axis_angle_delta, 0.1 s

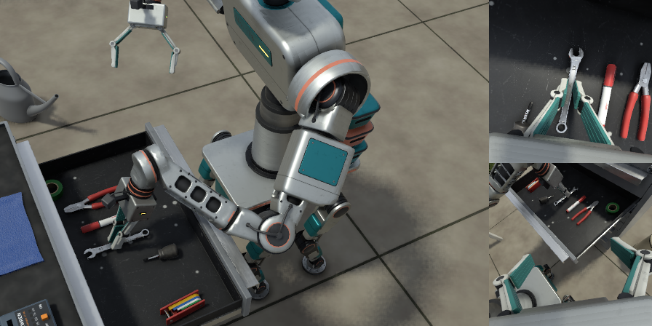R 448 -86 255, 36 58 -73, 84 -54 -1, 144. L 668 252 33, 40 0 -92, 0 -100 0, 13. Camera 897 1176 1398, -36 -56 -75, -88 46 7

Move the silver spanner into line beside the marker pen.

right position: 0.0 0.0 0.0
left position: 0.0 0.0 -1.0; rotation: -0.22 -0.97 -0.14 0.3; gripper: 0.0
